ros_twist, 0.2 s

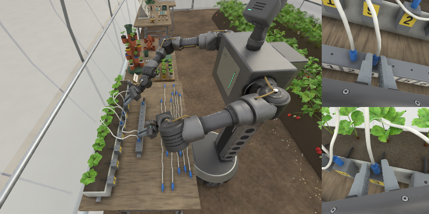R 737 -107 123, 75 32 -57, 39 -92 0, 23. L 624 126 63, 81 -2 -58, -3 -100 0, 12. Base. Camera 474 626 884, 1 -66 -75, -100 3 -4

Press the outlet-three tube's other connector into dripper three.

right_twist: {linear: {x: 0.000, y: 0.000, z: 0.000}, angular: {x: 0.00, y: 0.00, z: 0.00}}
right_gripper: {position: 0.023}
left_twist: {linear: {x: 0.000, y: 0.000, z: 0.000}, angular: {x: 0.00, y: 0.00, z: 0.00}}
left_gripper: {position: 0.000}
cmd_vel: {linear: {x: 0.000, y: 0.000}, angular: {z: 0.00}}
